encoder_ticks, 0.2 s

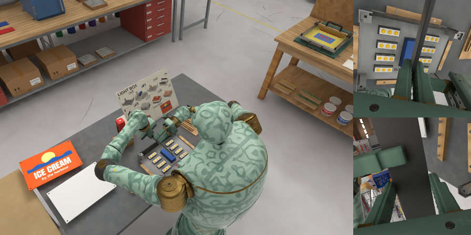R joints 51 44 -67 108 -79 45 19, 409 -13 206, -1 93 -36, -1 -36 -93, 49. L joints 79 23 -78 98 109 -92 -80, 453 1 211, 1 -36 -93, 1 -93 36, 5. Torso joints 393. Base. Camera -229 554 1305, 46 -51 -73, -70 -71 5
2633,2544,1284,3274,1153,2555,2261,49,2942,2314,1159,3166,3291,1001,1141,5,393,0,0,2048

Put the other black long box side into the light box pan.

2631,2545,1284,3274,1154,2555,2259,68,2943,2314,1158,3166,3291,1000,1142,0,393,0,0,2048
